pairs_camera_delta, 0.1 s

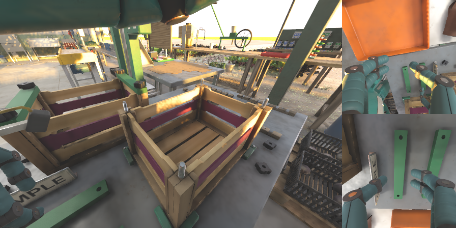R -226 131 174, 0 83 55, 69 40 -61, 45, tips 0 -32 146, 12 31 147, -12 30 147. L -366 147 -132, 0 83 56, -42 -51 75, 39, tips 0 29 145, 12 -27 146, -12 -28 147. Base. Head -46 34. Camera 300, 0 -83 -56

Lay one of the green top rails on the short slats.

R: position x=+4 y=+8 z=+5 rotation rx=+0.3 ry=+3.2 rz=+2.5 grip=+1 thumb thumb_x=+0 thumb_y=+0 thumb_z=+0 index index_x=+0 index_y=+0 index_z=+0 middle middle_x=+0 middle_y=+0 middle_z=+0 | L: position x=+0 y=+0 z=+0 grip=+1 thumb thumb_x=+0 thumb_y=+0 thumb_z=+0 index index_x=+0 index_y=+0 index_z=+0 middle middle_x=+0 middle_y=+0 middle_z=+0 | base forward=+0 left=+0 turn_left=+0.0 | head pan=+0.2 tilt=+0.0
